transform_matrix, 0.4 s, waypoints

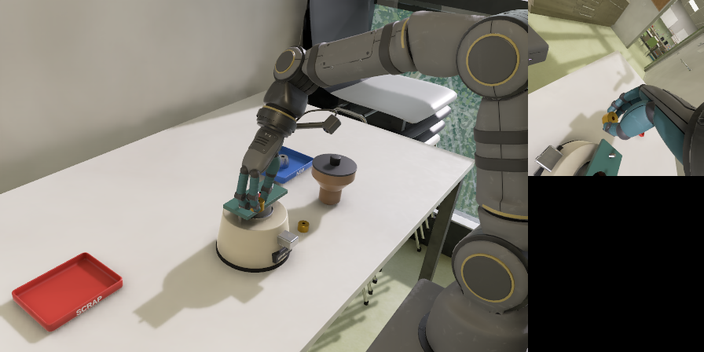R 415 62 906, 0 0 -100, 0 100 0, 15, tips 12 25 104, 20 52 105, 5 54 105. Base. Camera 27 594 1334, 50 -71 -50, -79 -61 6
matrix: -1.000 -0.004 0.000 0.415 -0.004 1.000 -0.005 0.062 0.000 -0.005 -1.000 0.906; gripper: 0.015; thumb: 0.012 0.025 0.104; index: 0.020 0.052 0.105; middle: 0.005 0.054 0.105
base: 0.000 0.000 0.000

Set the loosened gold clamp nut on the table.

matrix: -0.640 0.769 -0.005 0.445 0.769 0.640 -0.007 0.084 -0.002 -0.008 -1.000 0.906; gripper: 0.001; thumb: 0.015 0.044 0.098; index: 0.018 0.044 0.102; middle: 0.005 0.045 0.101
base: 0.000 0.000 0.001
